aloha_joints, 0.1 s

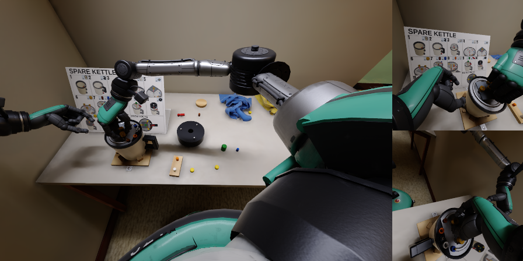R joints 86 28 -91 81 113 -59 -53, 485 14 170, 0 0 -100, -13 99 0, 11, tips 13 29 124, 19 64 125, 7 45 70, -10 42 61, -21 40 56. L joints 59 38 -54 67 110 -60 -7, 575 109 182, -34 -62 -70, -87 49 -1, 22, tips 15 -21 124, 15 -72 125, 6 -43 74, -10 -40 66, -21 -39 60. Torso joints 316. Base. Head -32 48. Camera 91 -42 567, 52 -35 -77, -53 -85 3
[1.030, 0.660, -0.938, 1.172, 1.916, -1.048, -0.115, 0.22, 0.015, -0.021, 0.124, 0.015, -0.072, 0.125, 0.006, -0.043, 0.074, -0.010, -0.040, 0.066, -0.021, -0.039, 0.060, 1.493, 0.490, -1.588, 1.419, 1.966, -1.036, -0.926, 0.11, 0.013, 0.029, 0.124, 0.019, 0.064, 0.125, 0.007, 0.045, 0.070, -0.010, 0.042, 0.061, -0.021, 0.040, 0.056, 0.316, 0.000, 0.000, 0.000, -0.558, 0.838]

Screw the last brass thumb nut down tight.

[1.030, 0.660, -0.938, 1.172, 1.916, -1.048, -0.115, 0.23, 0.016, -0.021, 0.124, 0.015, -0.072, 0.125, 0.006, -0.044, 0.074, -0.010, -0.040, 0.066, -0.021, -0.039, 0.060, 1.493, 0.490, -1.588, 1.419, 1.966, -1.036, -0.926, 0.03, 0.002, 0.035, 0.124, 0.030, 0.058, 0.125, 0.007, 0.045, 0.069, -0.010, 0.042, 0.062, -0.021, 0.040, 0.056, 0.316, 0.000, 0.000, 0.000, -0.558, 0.838]
